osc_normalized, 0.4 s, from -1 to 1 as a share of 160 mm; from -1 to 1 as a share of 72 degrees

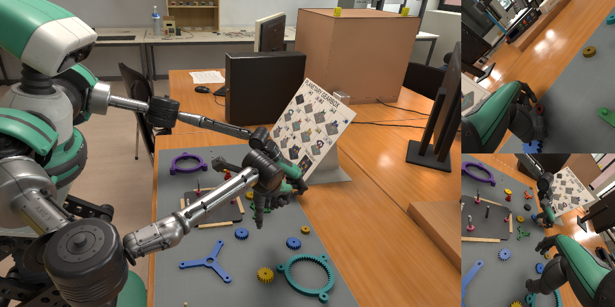R 599 -189 861, 0 0 -100, 55 83 0, 63, tips 14 7 124, 24 86 126, 6 86 125, -10 40 66, -21 39 59. L 749 28 742, 3 -2 -100, -94 34 -3, 19, tips 17 -23 106, 17 -70 108, 6 -44 74, -10 -40 66, -22 -39 60. Base. Camera 401 -784 1377, 16 86 -49, 98 -17 2

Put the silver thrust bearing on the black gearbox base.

[0.000, 0.000, 0.000, 0.000, 0.000, 0.000, -0.32, 0.000, 0.000, 0.000, 0.000, 0.000, 0.000, 0.000, 0.000, 0.000, 0.000, 0.000, 0.000, 0.000, 0.000, 0.000, 0.004, 0.002, -0.006, 0.000, 0.000, 0.000, 0.63, 0.000, -0.006, 0.000, 0.000, 0.011, 0.005, 0.000, 0.000, 0.000, 0.000, 0.000, 0.000, 0.000, 0.000, 0.000, 0.000, 0.000, 0.000]
